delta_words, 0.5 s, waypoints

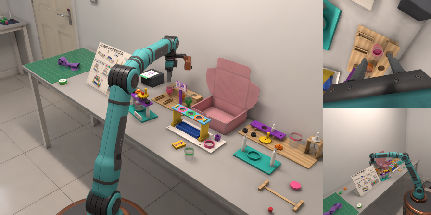R 51 896 1857, 0 100 0, 15 0 99, 58. Base. Camera 1838, 0 51 86, 100 0 0

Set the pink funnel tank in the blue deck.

R down 58
